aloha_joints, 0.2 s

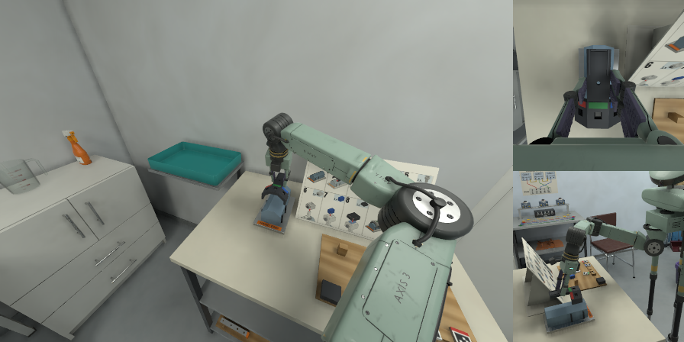R joints 32 106 -80 93 -90 91 63, 799 155 968, 32 0 -95, 0 -100 0, 37. Torso joints 609. Base. Camera 240 33 1360, 79 31 -53, 37 -93 0
[0.553, 1.855, -1.389, 1.631, -1.569, 1.580, 1.103, 0.31, 0.609, 0.000, 0.000, 0.000]

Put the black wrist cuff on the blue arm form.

[0.547, 1.842, -1.407, 1.637, -1.586, 1.563, 1.111, 0.23, 0.609, 0.000, 0.000, 0.000]
